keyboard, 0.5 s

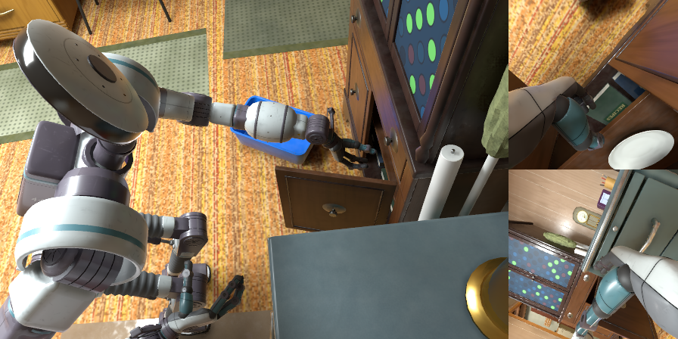R -260 1059 359, 32 -22 92, 94 1 -33, 119, tips 21 -14 152, 30 130 154, 6 130 155. L 240 1379 897, 94 26 -22, 25 -97 -6, 61, tips 22 -17 153, 30 -98 155, 6 -99 154. Camera 1778, -12 84 53, 99 14 0

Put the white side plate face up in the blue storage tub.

L> d69 w4 q12 x1
